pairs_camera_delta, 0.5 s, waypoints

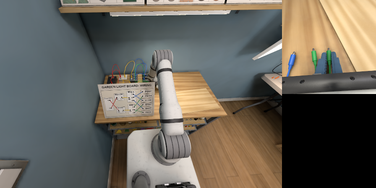R 254 -54 981, 71 50 50, -14 80 -59, 11. Base. Camera 772, 0 -60 -80

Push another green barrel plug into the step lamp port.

position x=-23 y=-73 z=-105 rotation rx=+7.1 ry=-26.4 rz=+23.0 grip=-11 | base forward=+0 left=+0 turn_left=+0.0
